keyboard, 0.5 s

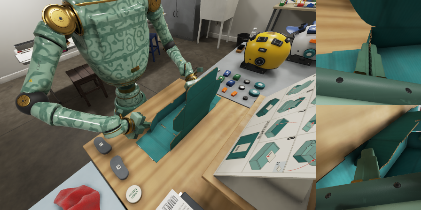R -82 550 440, 58 63 51, 45 -77 45, 0. L 208 528 579, 37 39 -84, -91 -1 -40, 2. Base. Camera 591, -5 69 72, 100 7 0

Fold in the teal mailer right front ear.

R> d60 r1 s2 L> x2
